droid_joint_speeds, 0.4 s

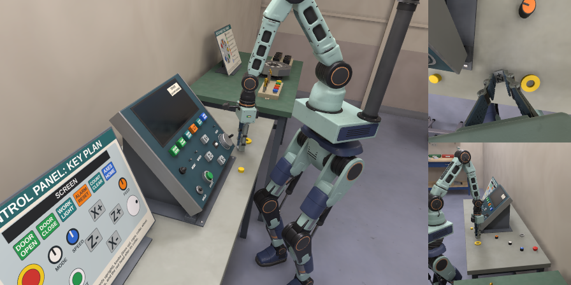R joints 13 34 -5 136 14 11 -17, 336 -101 827, -1 0 -100, -23 -97 1, 23. Torso joints 389. Base. Camera 991 962 1480, -39 -79 -47, -91 40 9

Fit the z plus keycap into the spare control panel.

[-0.28, -0.55, 0.00, 0.20, -0.40, 0.32, -0.25, 0.90, 0.000, 0.000, 0.000, 0.000]
